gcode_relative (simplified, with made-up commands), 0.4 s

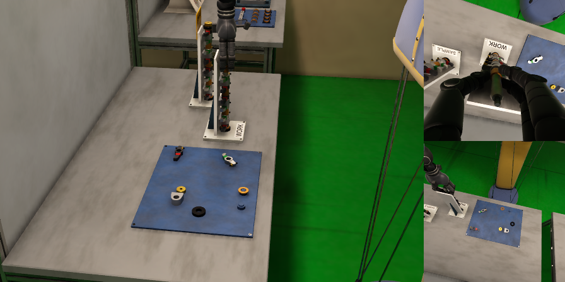R 638 -498 273, 0 0 -100, -8 100 0, 14, tips 0 -19 176, 15 17 178, -15 18 178. Base. Camera 666 1321 1022, 1 -86 -51, -100 -1 0

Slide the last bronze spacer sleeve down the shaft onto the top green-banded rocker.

G91 G1 X0.2 Y1.1 Z-12.3 A0.0 B0.0 C0.0 S0.5
